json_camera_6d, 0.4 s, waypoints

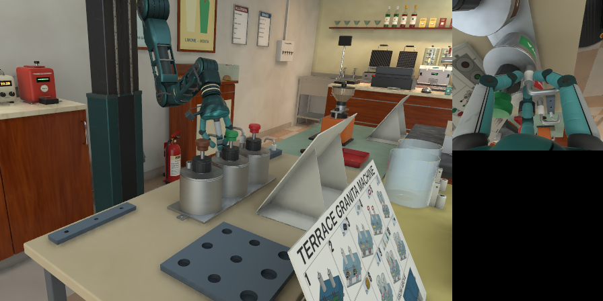R -24 -22 1045, 12 92 38, -17 -35 92, 23, tips 0 -19 152, 17 10 152, -18 10 153. Base. Camera 1246, 5 -95 -29
{"arm": {"position": [-0.024, -0.022, 1.045], "rotation": [-0.978, 0.177, -0.112, -0.170, -0.354, 0.920], "gripper": 0.023, "thumb": [0.000, -0.019, 0.152], "index": [0.017, 0.010, 0.152], "middle": [-0.018, 0.010, 0.153]}, "base": [0.000, 0.000, 0.000]}

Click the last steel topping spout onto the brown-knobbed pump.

{"arm": {"position": [-0.027, -0.070, 1.024], "rotation": [-0.977, 0.180, -0.113, -0.171, -0.349, 0.921], "gripper": 0.043, "thumb": [0.000, -0.030, 0.152], "index": [0.025, 0.014, 0.152], "middle": [-0.026, 0.015, 0.152]}, "base": [0.000, 0.000, 0.000]}
